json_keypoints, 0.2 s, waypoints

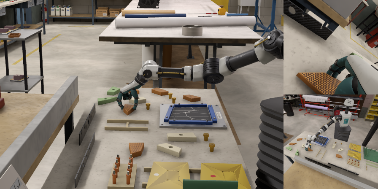R 450 -745 803, -1 1 -100, 78 -62 -1, 47, tips 15 14 125, 23 75 126, 6 77 126, -10 40 65, -21 39 59. Base. Camera 1398 1230 1473, -44 -86 -27, -89 46 1
{"arm": {"points": [450.7, -746.1, 923.4, 424.0, -724.6, 803.6, 476.2, -766.3, 803.1], "thumb": [15.0, 14.3, 124.6], "index": [23.4, 75.0, 125.7], "middle": [5.9, 77.2, 125.6], "ring": [-9.9, 40.3, 64.7], "little": [-21.2, 39.0, 58.5]}, "base": [0.0, 0.0, 0.000]}

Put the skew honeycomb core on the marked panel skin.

{"arm": {"points": [439.4, -734.4, 964.3, 417.0, -710.1, 844.5, 460.7, -757.7, 844.2], "thumb": [15.0, 16.3, 124.5], "index": [23.3, 75.1, 125.6], "middle": [5.9, 76.0, 125.4], "ring": [-9.9, 40.4, 65.1], "little": [-20.9, 39.1, 58.9]}, "base": [0.0, -0.6, 0.001]}
